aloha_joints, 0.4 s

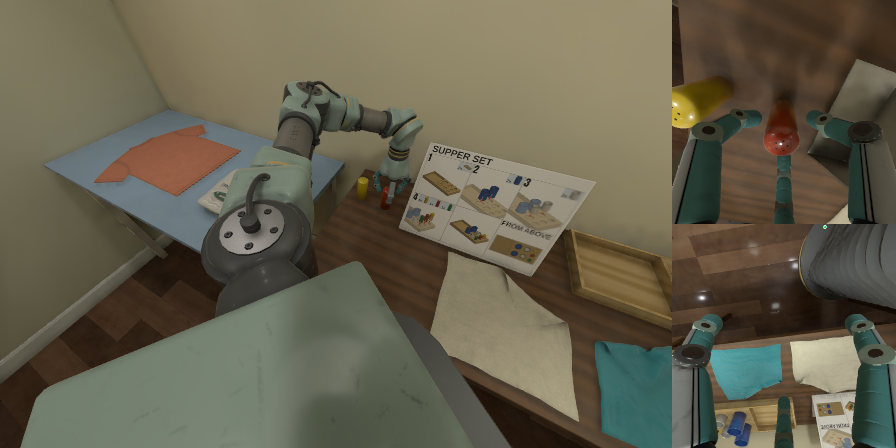R joints 96 49 -72 123 -125 135 116, 392 -223 278, 0 0 -100, 0 100 0, 142, tips 0 -82 147, 71 41 147, -71 41 147. L joints 92 69 -110 80 -111 86 -20, 469 528 69, 0 0 -100, 100 -10 0, 58, tips 0 37 147, 32 -19 147, -32 -18 146. Torso joints 371. Base. Head 65 50. Camera 58 72 601, 27 59 -77, 91 -42 0
[1.607, 1.201, -1.922, 1.401, -1.935, 1.493, -0.344, 0.41, 0.000, 0.037, 0.147, 0.032, -0.019, 0.147, -0.032, -0.018, 0.146, 1.671, 0.861, -1.261, 2.147, -2.176, 2.353, 2.029, 1.00, 0.000, -0.082, 0.147, 0.071, 0.041, 0.147, -0.071, 0.041, 0.147, 0.371, 0.000, 0.000, 0.000, 1.139, 0.869]

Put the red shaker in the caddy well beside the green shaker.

[1.603, 1.199, -1.922, 1.398, -1.934, 1.490, -0.344, 0.35, 0.000, 0.032, 0.147, 0.028, -0.016, 0.147, -0.028, -0.016, 0.146, 1.671, 0.861, -1.260, 2.147, -2.176, 2.353, 2.029, 1.00, 0.000, -0.082, 0.147, 0.071, 0.041, 0.147, -0.071, 0.041, 0.147, 0.371, 0.000, 0.000, 0.000, 1.139, 0.869]
